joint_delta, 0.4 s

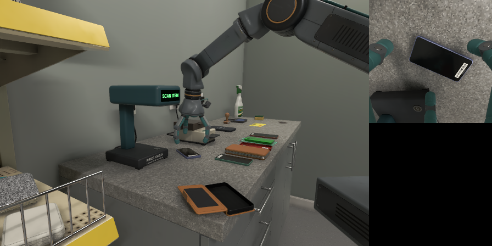R joints -46 51 69 -22 60 -158, 527 462 65, 16 5 -99, -97 -19 -17, 106, tips 0 -61 147, 53 30 147, -53 30 147. Torso joints 522. Camera -279 528 248, 99 -6 -16, -6 -100 0

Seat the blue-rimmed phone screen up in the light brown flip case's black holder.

R492515486494485438501t500500500i500500500m500500500
